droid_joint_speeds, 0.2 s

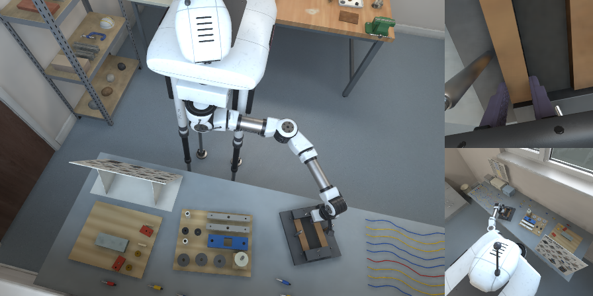R joints -99 90 102 62 84 80 14, 479 603 40, 1 -1 -100, 40 -92 1, 29. Torso joints 669. Base. Camera 890 210 1284, -48 -8 -87, -22 97 3

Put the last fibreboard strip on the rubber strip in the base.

[0.01, -0.01, 0.01, 0.00, 0.01, -0.01, -0.01, 1.00, 0.000, 0.000, 0.000, 0.00]
